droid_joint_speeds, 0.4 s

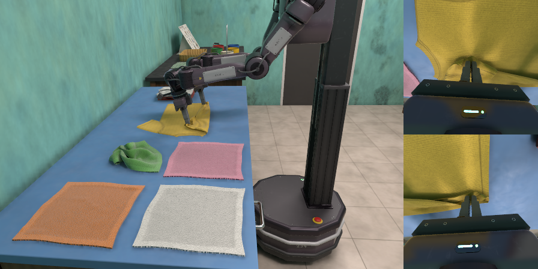R joints 21 -7 -5 68 -16 -102 24, 505 -120 787, -21 0 -98, -1 -100 0, 4. L joints 32 -4 2 53 -30 -98 30, 550 164 787, -22 0 -98, -1 -100 0, 3. Torso joints 785. Base. Camera 335 1424 1285, 11 -91 -41, -99 -10 -4

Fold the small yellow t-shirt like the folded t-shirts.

[0.04, 0.00, 0.01, -0.06, 0.00, 0.01, -0.01, 0.89, 0.06, 0.01, -0.01, -0.09, 0.02, 0.03, -0.01, 0.89, 0.000, 0.000, 0.000, 0.000]
